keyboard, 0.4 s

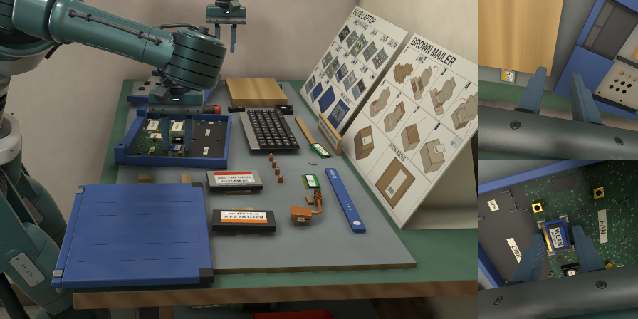R -118 470 1252, 0 100 0, -100 0 3, 36. L -28 371 1781, 0 100 0, -100 0 -6, 30. Base. Camera 506, 1 37 93, 100 -3 0

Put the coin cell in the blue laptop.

R> d2 r23
